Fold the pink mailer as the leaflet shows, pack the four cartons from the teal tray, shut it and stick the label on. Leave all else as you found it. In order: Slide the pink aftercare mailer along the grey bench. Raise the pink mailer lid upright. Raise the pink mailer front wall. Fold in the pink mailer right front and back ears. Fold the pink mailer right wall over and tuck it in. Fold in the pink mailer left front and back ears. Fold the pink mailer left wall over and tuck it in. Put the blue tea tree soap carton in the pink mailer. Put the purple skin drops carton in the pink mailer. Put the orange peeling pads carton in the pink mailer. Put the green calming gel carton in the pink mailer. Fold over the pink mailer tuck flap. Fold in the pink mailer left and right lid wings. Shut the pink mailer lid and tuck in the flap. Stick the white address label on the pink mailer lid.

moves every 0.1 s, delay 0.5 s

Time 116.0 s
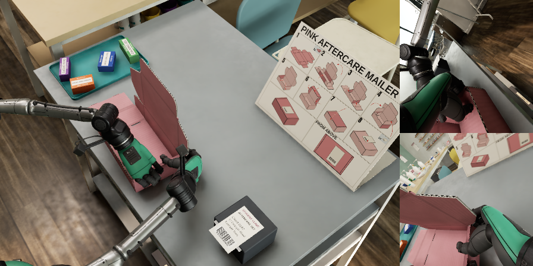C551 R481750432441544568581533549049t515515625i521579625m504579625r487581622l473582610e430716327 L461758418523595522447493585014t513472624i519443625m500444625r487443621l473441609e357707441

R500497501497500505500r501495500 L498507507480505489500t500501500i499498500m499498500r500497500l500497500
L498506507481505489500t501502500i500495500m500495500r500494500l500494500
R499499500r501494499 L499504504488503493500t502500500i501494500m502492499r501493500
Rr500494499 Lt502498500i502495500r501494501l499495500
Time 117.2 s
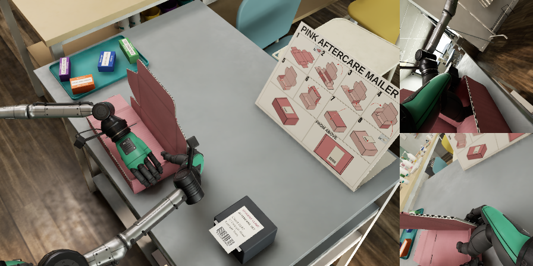C551 R481748432435541564576547546049t515515625i521579625m504579625r488577621l473582610e431712333 L461761420539592492456526586026t515475624i521434625m503434625r488434622l472430609e351717442

Lt501481495l500501500
Rr500500499 L500500499t501480494i500510497m500506498l500501500
Rr500501499 L501500498503499502500t501479494i500511497m500507498l500501500
L502499497509497506500t502479493l500501500
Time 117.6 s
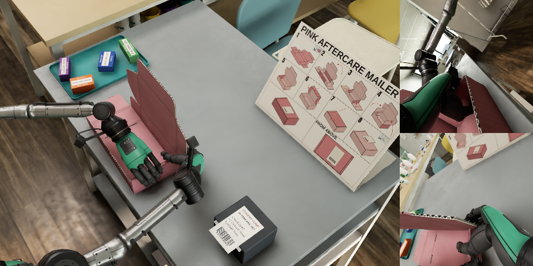C551 R481748432435541564576547546049t515515625i521579625m504579625r488577621l473582610e431712333 L461761420538592492456526586022t516474624i521437625m504437625r487437622l472431609e352717442

Rr500501500 L502498496513495509500t502479493i500511497m501507498l500501500
L501497495515494509500t502478493i499512496m501507498l500501500
L501497495515494509500
L502497496515495509500t502477491i499513495m500507497r500501500l500501500e514478490
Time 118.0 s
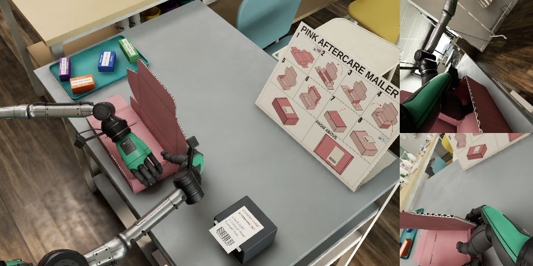C551 R481748432435541564576547546049t515515625i521579625m504579625r488578622l473582610e431712333 L461761420538592492456526586018t515471624i521439625m504439625r487438621l472432609e352717442

L502497496514495509500t502477490i500514495m500508497r500501500l500501500e516474487
L502497496514495509500t502477490r500501500l500502500e516476482
L501497497511496506500
L500498499506498503500t502476490i499514495m500507498r500502500
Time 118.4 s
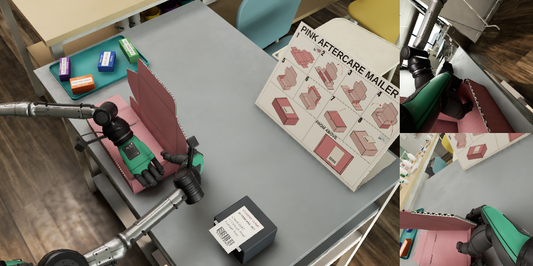C551 R481748432435541564576547546049t515515625i521579625m504579625r488579621l473582610e431712333 L461760419528596510449506586011t515467623i521441625m504441625r487440621l473434609e355711441

Lt502474488i498515494l500502500
Lt502472487i498515494m501508497r500502500
Lt503470486i499516493m501509496r500502499
Li500518493r500502499l500502500
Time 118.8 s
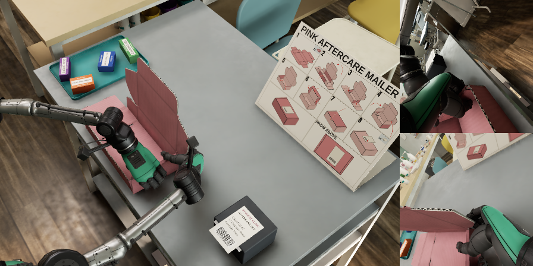C551 R481748432435541564576547546049t515515625i521579625m504579625r488579621l473582610e431712333 L461759418513594532444481580004t516464623i521444624m504445624r488441621l473435609e362701435

Lt503469485i500519492
L500501500498501498500t503468484
L499503502493503495500t503467483i502520490l500502500e492505514
L498504503489504493500
